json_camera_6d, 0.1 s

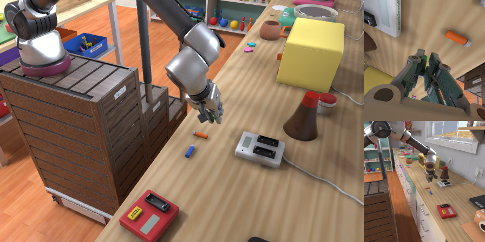R 104 -21 890, 39 42 82, -89 -7 45, 12. Camera 1398, 0 -78 -63
{"arm": {"position": [0.104, -0.021, 0.890], "rotation": [-0.245, 0.907, -0.344, -0.889, -0.069, 0.453], "gripper": 0.012}}

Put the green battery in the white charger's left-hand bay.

{"arm": {"position": [0.124, -0.028, 0.873], "rotation": [-0.047, 0.829, -0.557, -0.924, 0.175, 0.339], "gripper": 0.000}}
